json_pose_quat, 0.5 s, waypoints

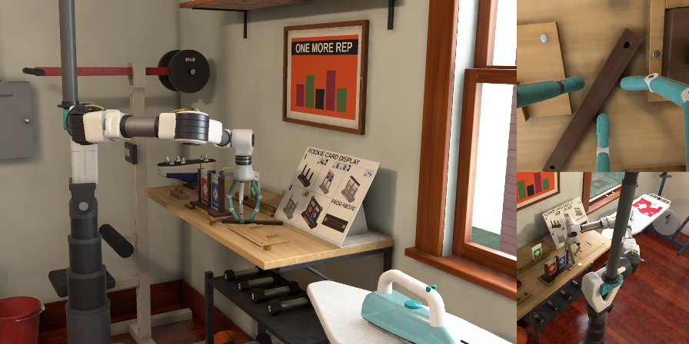R 561 -182 17, 0 0 -100, 39 92 0, 48, tips 0 -31 199, 26 15 199, -26 15 199. Base. Camera -13 -2207 590, 29 94 -19, 96 -30 1
{"arm": {"position": [0.561, -0.182, 0.017], "rotation": [0.000, -0.201, -0.980, 0.001], "gripper": 0.048, "thumb": [0.000, -0.031, 0.199], "index": [0.026, 0.015, 0.199], "middle": [-0.026, 0.015, 0.199]}, "base": [0.000, 0.000, 0.000]}

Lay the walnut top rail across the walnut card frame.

{"arm": {"position": [0.561, -0.182, 0.011], "rotation": [-0.001, -0.201, -0.980, 0.000], "gripper": 0.036, "thumb": [0.000, -0.022, 0.199], "index": [0.020, 0.011, 0.199], "middle": [-0.020, 0.011, 0.199]}}
